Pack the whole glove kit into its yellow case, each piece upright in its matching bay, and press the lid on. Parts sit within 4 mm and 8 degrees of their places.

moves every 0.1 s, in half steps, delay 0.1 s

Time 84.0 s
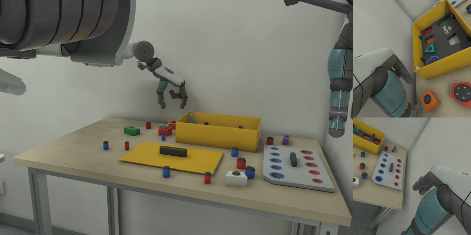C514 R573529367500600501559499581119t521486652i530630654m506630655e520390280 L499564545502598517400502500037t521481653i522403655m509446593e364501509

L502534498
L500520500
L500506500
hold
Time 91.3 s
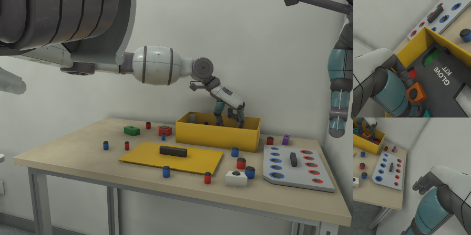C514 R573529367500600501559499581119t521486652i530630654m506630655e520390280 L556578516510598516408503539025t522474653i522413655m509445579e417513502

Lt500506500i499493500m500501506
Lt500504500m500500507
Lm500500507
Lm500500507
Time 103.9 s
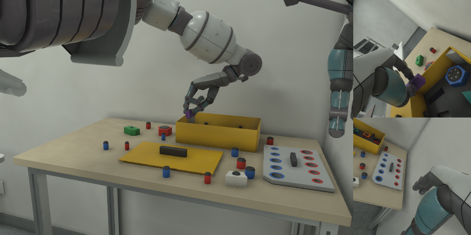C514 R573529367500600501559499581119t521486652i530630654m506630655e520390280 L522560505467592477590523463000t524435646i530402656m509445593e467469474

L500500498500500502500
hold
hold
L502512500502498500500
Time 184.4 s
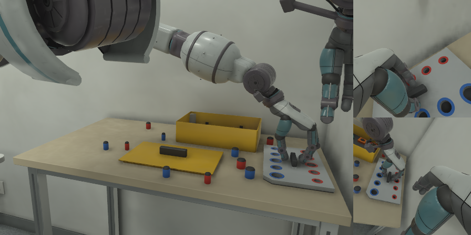C514 R580529386500600501559499581119t521486652i530630654m506630655e526390300 L591579449501600500404501529029t521467653i529418655m506417655e467488501

hold
Lt500496500i500504500m500504500
Lt500494500i500506500m500506500
Li500506500m500506500
Lt500495500i500506500m500506500
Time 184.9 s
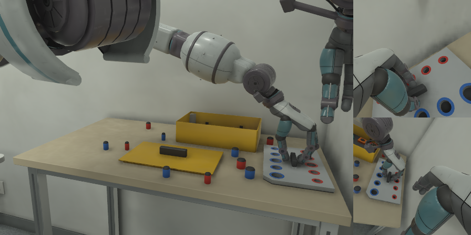C514 R580529386500600501559499581119t521486652i530630654m506630655e526390300 L591579449501600500404501529020t522462653i529422655m506422655e467488501

Lt500495500i500506500m500506500
Lt500495500i500506500m500506500
Lt500500499i500502499m500502499
Lt501489497i500508497m500504498
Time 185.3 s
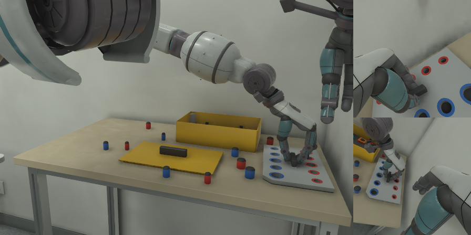C514 R580529386500600501559499581119t521486652i530630654m506630655e526390300 L591579449501600500404501529011t522459654i529428656m505427656e468488501

Lt502477492i500514494m501507496
Lt503469488i500519492m501510495
L500494500
L500482500i499520492
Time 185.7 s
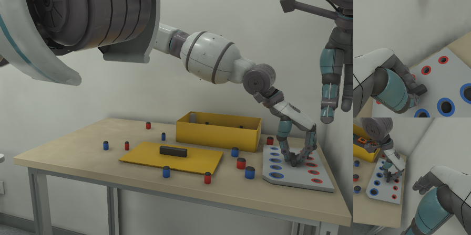C514 R580529386500600501559499581119t521486652i530630654m506630655e526390300 L591580449501600500404501529008t522457653i530429654m506428654e467488501

L500464500
L500448500m500510495
L498432500e492458505
L498416500e494450504
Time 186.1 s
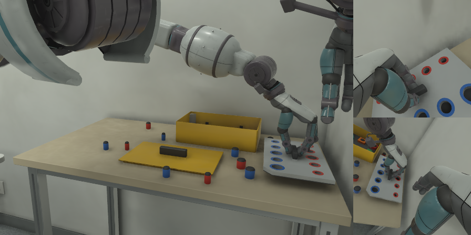C514 R580529386500600501559499581119t521486652i530630654m506630655e526390300 L591572449501600500404501529008t522457653i530429655m506428654e467485502

L496414504e490450505
L490424505e481458511
L473440514e473464518
L452456528e456472531
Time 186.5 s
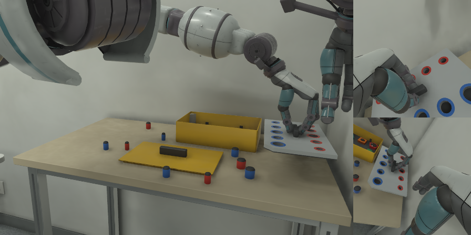C514 R580529386500600501559499581119t521486652i530630654m506630655e526390300 L590557449502600500404501529008t522457653i530429655m505428654e464475503

L435466541500502500500e437472541
L424476545e428480545
L420482544500502502500e424488545
L420486546e421486542
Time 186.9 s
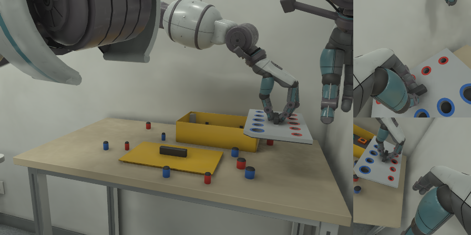C514 R580529386500600501558499581119t521486652i530630654m506630655e526390300 L576549458502600500405502530008t522457653i530429655m505428654e452469511

L420492546500502502500e423492538
L422492546e421492536
L420494546498502502500e417498534
L420494546e415498532
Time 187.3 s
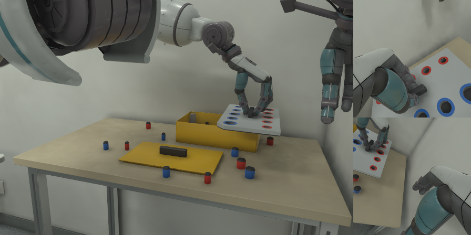C514 R580529386500600501559499581119t521486652i530630654m506630655e526390300 L560548467502600500405501531008t522457653i530429655m505428654e435467519

L420498546500502502500e416504530
L420500544e414502524
L420500544500502500500e410502521
L420498546e410504517
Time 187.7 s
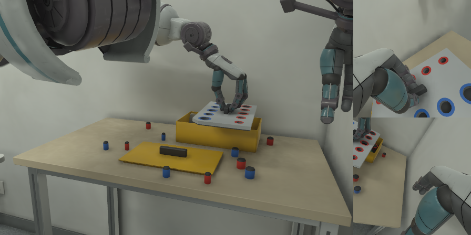C514 R580529386500600501558499581119t521486652i530630654m506630655e526390300 L543547477502600500405501532008t522457653i530429655m505428654e417467526

L420500546500502502500e413508514
L422502546e413510512
L422502546500502502500e413510510
L422502546e411510505
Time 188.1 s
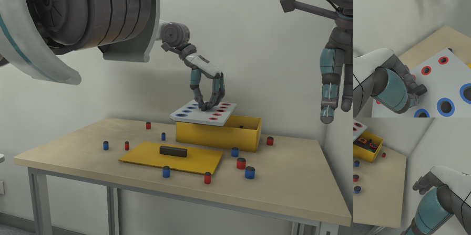C514 R580529386500600501559499581119t521486652i530630654m506630655e526390300 L528548485502600500406502533008t522457653i530429655m505428654e398469529

L420504544500502500500e412510501
L420504544e410514497
L422504546498502502500e410516495
L422506546e414516492
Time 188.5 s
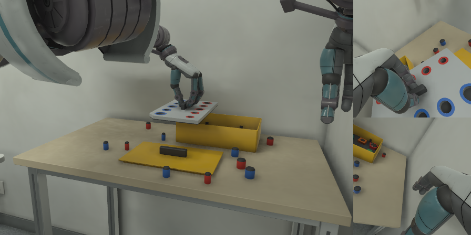C514 R580529386500600501559499581119t521486652i530630654m506630655e526390300 L509549496502600500406502534008t522457653i530429655m505428654e378472529

Re504500498 L422506546500502502500e417516488
L422506544e419516484
Re504500498 L422508544500502500500e419518482
L422512544e421520480
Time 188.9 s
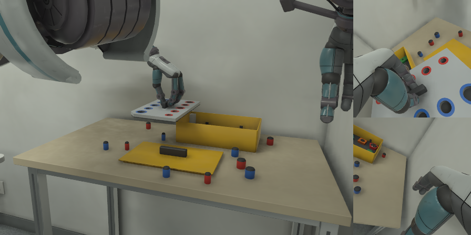C514 R580529386500600501558499581119t521486652i530630654m506630655e526390299 L493550506502600500406502535008t522457653i530429655m505428654e360475526

Re496498506 L420512544e424518476
L422506546500502500500e428514475
Re506500496 L422510546e432514473
L422516544500502502500e432518471
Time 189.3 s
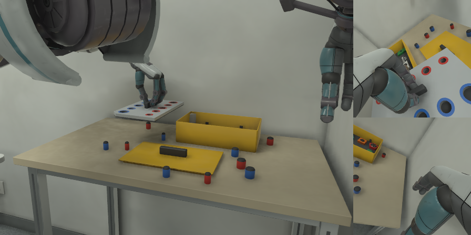C514 R579529386500600501559499581119t521486652i530630654m506630655e525390300 L476553515502600500407502537008t522457653i530429655m505428654e343479521

L424510545e436514469
L422518544500502502500e440514469
L422518546e448514470
L422520544e452514470
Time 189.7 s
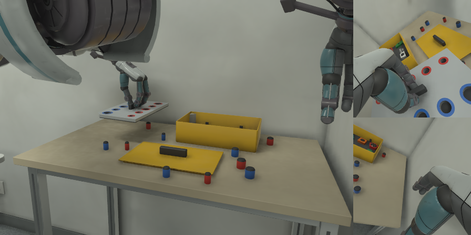C514 R580529386500600501559499581119t521486652i530630654m506630655e526390300 L460557525502600500407502538008t522457653i530429655m505428654e330483515

L425522543e454510471
L426524545500502500500e456510471
L431528541e466512475
L435534537e470508478
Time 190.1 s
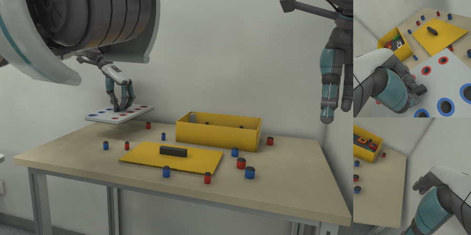C514 R580529386500600501559499581119t521486652i530630654m506630655e526390300 L444562534502600499408502539008t522457653i530429655m505428654e319486508

L450538528e479506484
L471532518e492510493
L487522507e500504500
L496510502e500500500
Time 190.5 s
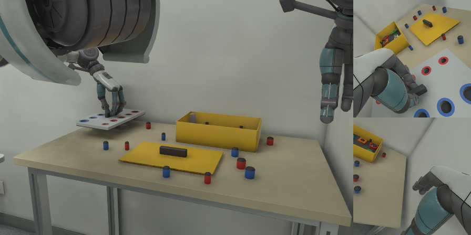C514 R579529386500600501559499581119t521486652i530630654m506630655e526390300 L435569539502600499408502539008t522457653i530429655m505428654e315488505

Le502504500
hold
hold
hold
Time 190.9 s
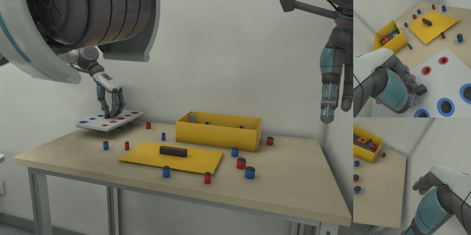C514 R580529386500600501559499581119t521486652i530630654m506630655e526390300 L435570539502600499408502539008t522457653i530429655m505428654e315488505

hold
L500506500500502500500
L502516502
L502522502
L502520502
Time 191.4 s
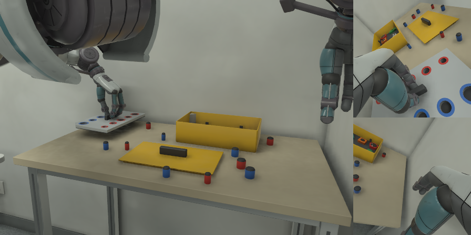C514 R580529386500600501559499581119t521486652i530630654m506630655e527390300 L435572539502600499408502539008t522457653i530429655m505428654e315489505

L500520500
L500522500
L500522500
L500518500
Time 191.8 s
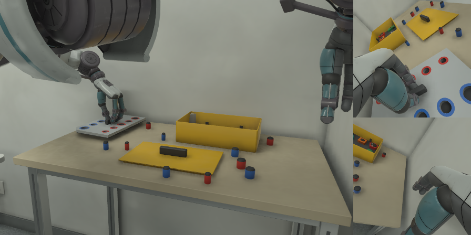C514 R580529386500600501559499581119t521486652i530630654m506630655e526390300 L435576539502600499408502540008t522457653i530429655m505428654e316490506

L500510498
hold
hold
hold
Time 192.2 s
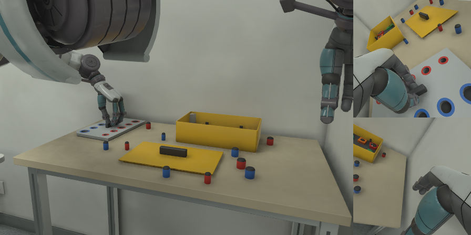C514 R580529386500600501559499581119t521486652i530630654m506630655e526390300 L435580539502600499408502540008t522457653i530429655m505428654e317491506

hold
L500500500498500500500t503478492i499516494m501507497
Lt501492498i500505498m500503499
Lt500501500i500499500m500499500
hold
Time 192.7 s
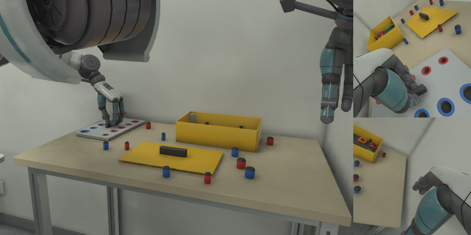C514 R580529386500600501559499581119t521486652i530630654m506630655e527390300 L435580539502600498408502540009t522457653i530429655m506428655e317491507

Lm500499500
Lt500500499i500499500
Lt500502500i500497500m500497500
Lt500506500i500492500m500493500
Lt500508500i500492499m500493499
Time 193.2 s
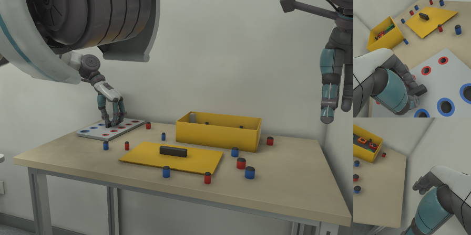C514 R580529386500600501559499581119t521486652i530630654m506630655e527390300 L435580539502600498408502539015t522460653i530425655m505425655e317491507

Lt500505500i500495500m500495500
Li500498500
hold
L500498500
L500488500
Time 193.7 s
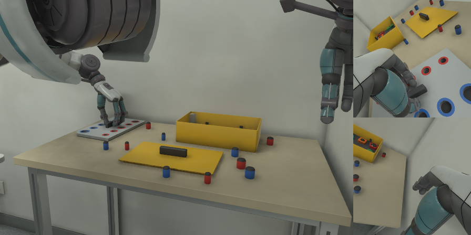C514 R580529386500600501559499581119t521486652i530630654m506630655e527390300 L435580539502600498408502539028t521466653i530418655m505419655e317491507

L500478500t500499500
L500472500e492490495
L500472500e496488498
L500480500e496490498
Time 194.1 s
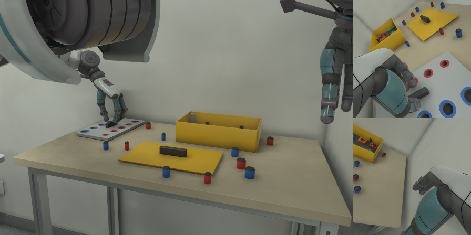C514 R580529386500600501559499581119t521486652i530630654m506630655e526390300 L435575539502600499408502539027t521466653i530418655m505418655e316490506

L500492500500500500500
hold
hold
L504490494500502500500t500501500i500499500m500499500
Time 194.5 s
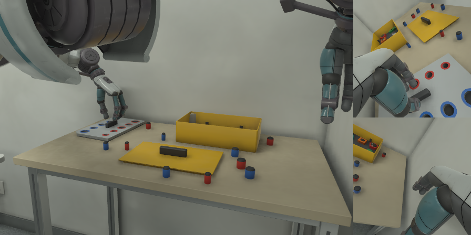C514 R580529386500600501559499581119t521486652i530630654m506630655e526390300 L435573539502600499408502540027t522466653i530418655m505418655e316489506

L511480487500504500500
L522476470500506500500
L536480451500510500500
L549482433500514500500
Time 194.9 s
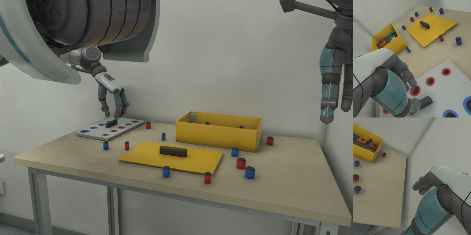C514 R580529386500600501559499581119t521486652i530630654m506630655e526390300 L438570535502600499410502543029t521467653i530417655m505418655e316488506

L558486420500518500500e534490525
L565490415500518500500
L565492413500518500500
L565494411500518500500
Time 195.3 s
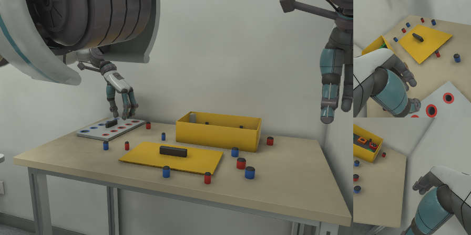C514 R580529386500600501559499581119t521486652i530630654m506630655e526390300 L449567521502600499415502552029t521467653i530417655m505418655e323487511

L565496411500520500500e563494537
Re500502498 L567498411498520500500e571492537
L567498413498518500500e578496536
Re504500494 L567498411500518498500e582494534
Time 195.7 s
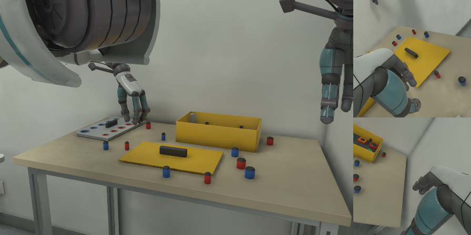C514 R580529386500600501559499581119t521486652i530630654m506630655e525390301 L465566500501600499424501565029t521467653i530417655m505418655e336486518

L567502409500518498500e588496535
Re496500504 L565504411500520500500e596498533
L565500415500520500500e598498529
L567502413500518498500e605498524
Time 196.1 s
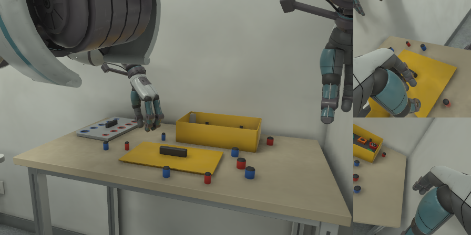C514 R580528386500600501559499581119t521486652i530630654m506630655e525390301 L479566481500600500433500575029t521467653i530417655m505418655e355485526

L565506409498518500500e609502520
L567502411500518500500e615502515
L565504411500518498500e618500509
L565504411500520498500e620502503
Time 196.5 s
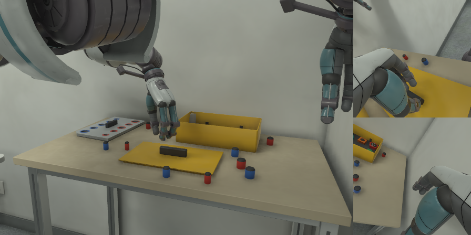C514 R580529386500600501559499581119t521486652i530630654m506630655e526390300 L491567465500600500442500582029t521467653i530417655m505418655e378484530

L565504413500520498500e619508497
L567504413500518500500e623506489
L567506411500518500500e624504483
L565506413500518498500e618508477
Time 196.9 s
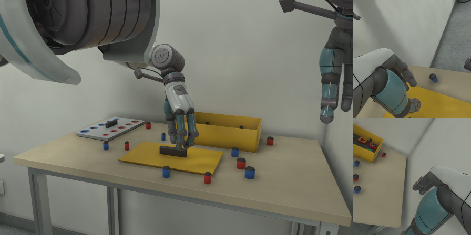C514 R580529386500600501559499581119t521486652i530630654m506630655e526390300 L507568444500600500456500590029t521467653i530417655m505418655e405485529

L562506416500518498500e610512472
L554504428500516498500e592512473
L545504439500512498500e576512474
L533504456498508498500e556510478
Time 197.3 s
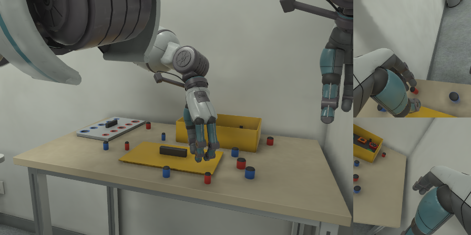C514 R580529386500600501559499581119t521486652i530630654m506630655e526390300 L519569427500600501467499594029t521467653i530417655m505418655e429487524

L522502472498506500500
L509500487
hold
L500500500500500498500
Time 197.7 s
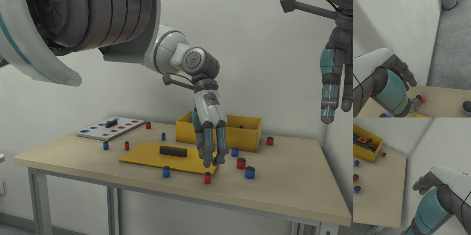C514 R580529386500600501559499581119t521486652i530630654m506630655e526390300 L523570422500600500471500596029t521467653i530417655m505418655e437488520

hold
hold
L502514502
L502528502500500502500
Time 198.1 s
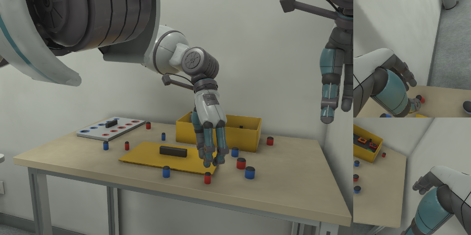C514 R580529386500600501559499581119t521486652i530630654m506630655e526390300 L523570422501600500471500596029t521467653i530417655m505418655e437488520

L500538502
L500540500
L500538500e506512496
L500528500e506506496
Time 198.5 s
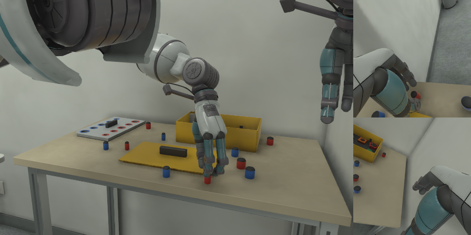C514 R580529386500600501559499581119t521486652i530630654m506630655e526390300 L523577422500600500471500596029t521467653i530417655m505418655e438493520

L500514500e502504498
Le500502500
hold
L500502500
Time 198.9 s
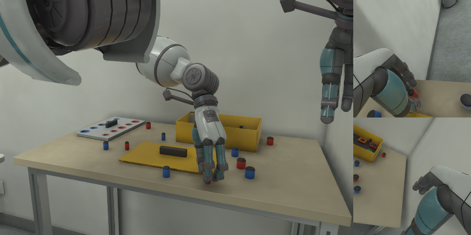C514 R580529386500600501559499581119t521486652i530630654m506630655e526390300 L523580422500600500471500596029t521467653i530417655m505418655e439494519

Lt500499500i500502500m501502500
Lt500495500i500505500m501505500
Li500505500m500505500
Lt500496500i500505500m500505500
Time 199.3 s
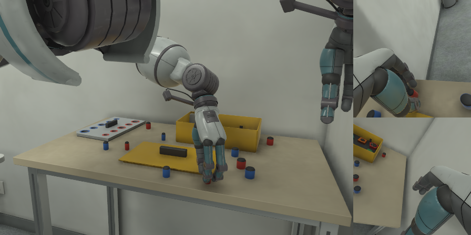C514 R580529386500600501559499581119t521486652i530630654m506630655e526390300 L523581422500600500471500596023t522464653i530421655m506421655e439494519

Lt500496500i500505500m500505500
Li500505500m500505500
Lt500496500i500506500m500506500
Lt500496500i500506500m500506500
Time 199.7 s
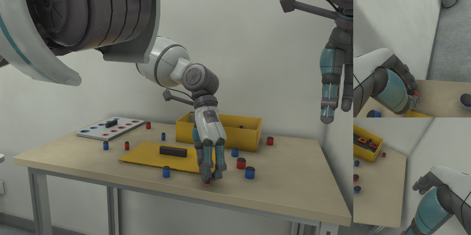C514 R580529386500600501559499581119t521486652i530630654m506630655e526390300 L523581422500600500471500596013t522460653i530426655m506426655e439494519

Lt500501500i500506500m500501500
Lt500497499i500502499m500501499
Lt500492498i500503498m500502498
Lt501490497i500503498
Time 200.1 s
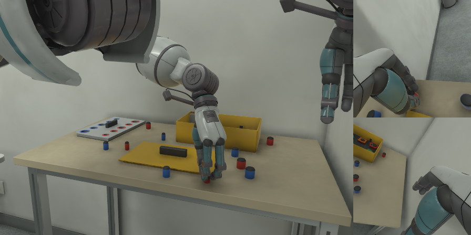C514 R580529386500600501559499581119t521486652i530630654m506630655e526390300 L523581422500600500471500596010t522460653i530431655m506429655e439494519

L500498500
L500488500i499505499m500504499
L498478502t500493498i499505498
L491468511
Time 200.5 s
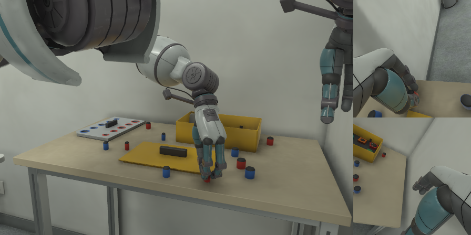C514 R580529386500600501559499581119t521486652i530630654m506630655e526390300 L523579422500600500471500596008t522457653i530430655m505429655e439494519

L480462525
L463462545500502500500
L447466564500504500500e422482528
L436474579500504500500t501491498i500505498m501504498e403484531
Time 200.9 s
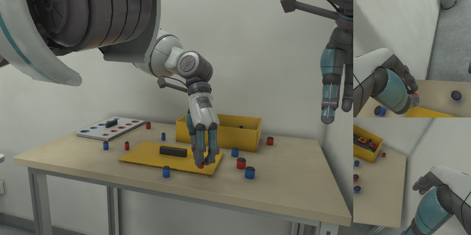C514 R580529386500600501559499581119t521486652i530630654m506630655e526390300 L518572429501600500472500596008t522458653i530430654m505429655e431490523

L431480585500504502500t501490498i500506498m501505498e400492527
L429488585500506502500t501489497i500507498e394502524
L431492587e394500518
L429496587500504502500e397500512
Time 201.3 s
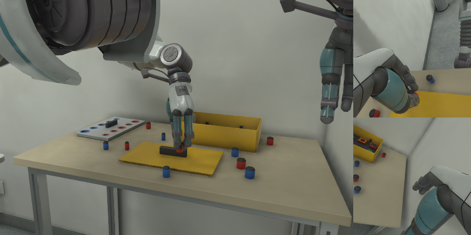C514 R580529386500600501558499581119t521486652i530630654m506630655e526390300 L503568446501600500475500597007t522457653i530430654m506429655e410488529

L429496587500504502500e401498507
L429498587502506502500e404500503
L429500589e404500499
L429502589500504502500e404500495
